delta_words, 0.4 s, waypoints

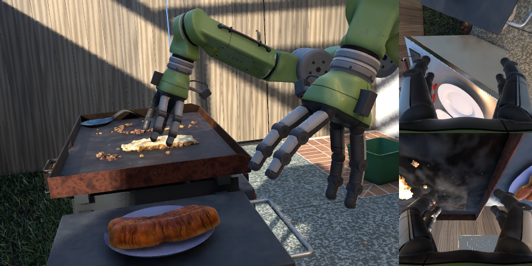R -117 239 998, -40 91 -11, 25 -1 -97, 105, tips 19 -61 147, 18 61 146, -18 61 147, -18 -61 147. L 126 213 550, -45 87 -21, 77 50 41, 126, tips 18 74 147, 18 -74 147, -18 -74 147, -18 74 147. Camera 1212, -2 24 97, 100 8 0

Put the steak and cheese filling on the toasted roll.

R left 6 down 11 away 99 tipaway 2 cw 2 tipright 7 open 1t500500500i500500500m500500500r500500500 L tipaway 0
